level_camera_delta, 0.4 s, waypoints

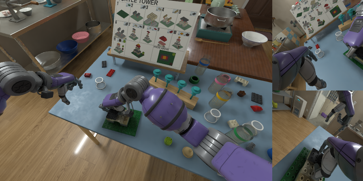R -103 508 262, -1 100 -4, -96 1 27, 26, tips 16 19 107, 16 76 107, 6 45 62, -10 43 55. L -269 425 313, 0 100 0, -34 0 -94, 50, tips 15 -2 124, 15 -91 125, 6 -44 74, -10 -40 66. Base. Head 0 52. Camera 1313, 0 79 61, 100 0 0

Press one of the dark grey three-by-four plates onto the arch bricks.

R501508499500500500485t500514496i502485496m500500500r500500500 L500500500500500500499t500500500i500499500m500500500r500500500 B500500500 E499499
